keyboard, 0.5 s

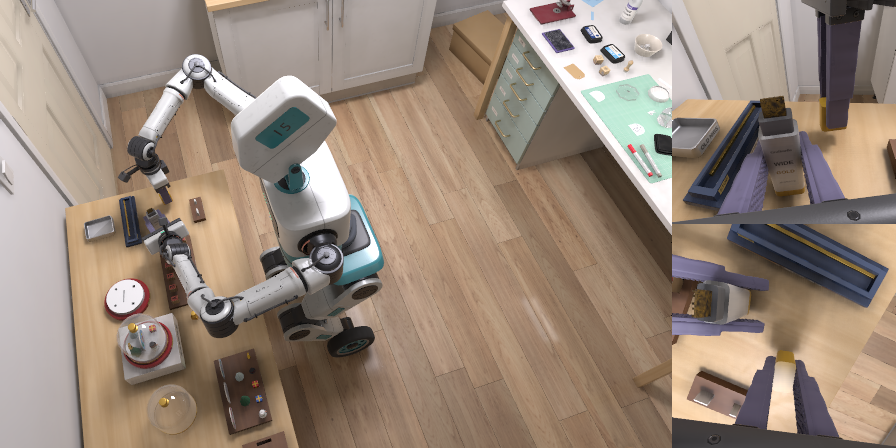R -554 1486 976, 1 100 0, -57 0 82, 21. L -584 1494 902, -53 42 74, 81 0 58, 33. Base. Camera 1537, 1 86 51, 100 -1 0

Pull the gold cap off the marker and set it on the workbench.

R> d1 f24 w1 x21 L> x10
